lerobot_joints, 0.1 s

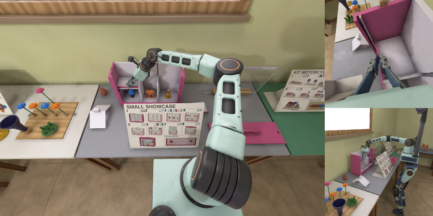R joints 24 88 80 84 119 -48 -42, 578 343 202, 1 64 -77, 100 -1 0, 6. Torso joints 406. Base. Camera -9 134 810, 56 -1 -83, -1 -100 0
{"j1.pos": 24.4, "j2.pos": 87.6, "j3.pos": 80.4, "j4.pos": 84.4, "j5.pos": 118.9, "j6.pos": -47.6, "j7.pos": -41.7, "grip.pos": 4, "t1.pos": 406.3, "forward.pos": 0.0, "left.pos": 0.0, "turn_left.pos": 0.0}

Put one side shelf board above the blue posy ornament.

{"j1.pos": 24.3, "j2.pos": 88.0, "j3.pos": 80.1, "j4.pos": 84.4, "j5.pos": 118.6, "j6.pos": -47.2, "j7.pos": -41.8, "grip.pos": 0, "t1.pos": 406.3, "forward.pos": -0.2, "left.pos": 0.0, "turn_left.pos": 0.0}
